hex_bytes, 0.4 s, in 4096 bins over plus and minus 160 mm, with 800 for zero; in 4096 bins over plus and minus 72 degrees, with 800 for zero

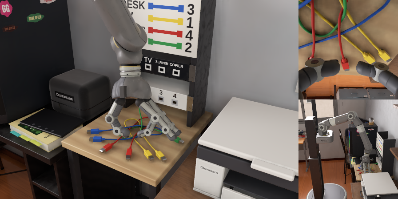R -44 454 692, 5 94 -33, 94 -15 -30, 24, tips 0 -25 158, 30 123 159, 0 23 160, -30 124 157. Camera 495, 0 44 90, 100 0 0

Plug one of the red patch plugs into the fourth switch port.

71F7D97D280F72D828D5F800800800800800800800800800800800800
